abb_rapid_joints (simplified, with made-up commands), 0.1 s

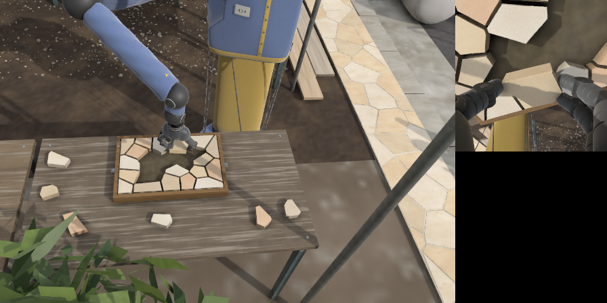R joints 105 38 -127 113 -65 12 -100, 616 -241 119, -23 -2 -97, -16 -99 6, 76, tips 0 -51 177, 15 47 178, -15 50 178. Torso joints 761. Base. Camera 1590 -15 1369, -62 -1 -79, -12 99 9
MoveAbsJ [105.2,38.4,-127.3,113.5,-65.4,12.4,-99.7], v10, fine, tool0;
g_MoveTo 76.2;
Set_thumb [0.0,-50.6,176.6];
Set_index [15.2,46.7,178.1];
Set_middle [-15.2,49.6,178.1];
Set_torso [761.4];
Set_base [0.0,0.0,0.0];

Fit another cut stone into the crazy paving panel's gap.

MoveAbsJ [105.0,37.3,-127.4,113.6,-64.2,13.8,-107.9], v100, fine, tool0;
g_MoveTo 61.6;
Set_thumb [0.0,-30.1,173.4];
Set_index [15.2,30.7,175.7];
Set_middle [-15.2,33.2,176.1];
